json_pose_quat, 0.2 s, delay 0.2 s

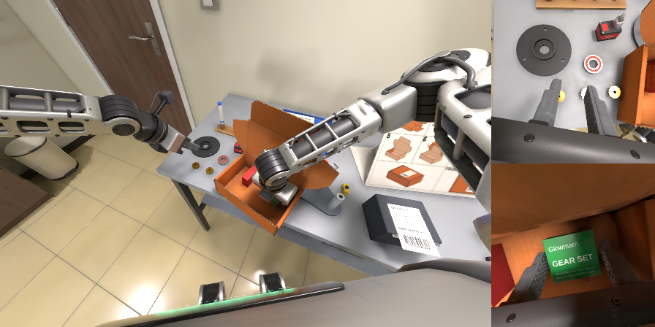R 345 -136 21, 18 -20 -96, -73 -68 0, 64. L 496 108 130, 41 -40 -82, -73 -69 -3, 30. Base. Head -8 52. Camera 115 -10 491, 61 -9 -78, -14 -99 0
{"right": {"position": [0.345, -0.136, 0.021], "rotation": [0.057, 0.908, -0.397, 0.125], "gripper": 0.064}, "left": {"position": [0.496, 0.108, 0.130], "rotation": [0.105, 0.875, -0.381, 0.279], "gripper": 0.030}, "base": [0.000, 0.000, 0.000], "head": [-0.139, 0.902]}

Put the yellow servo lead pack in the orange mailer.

{"right": {"position": [0.345, -0.136, 0.054], "rotation": [0.056, 0.908, -0.396, 0.126]}}
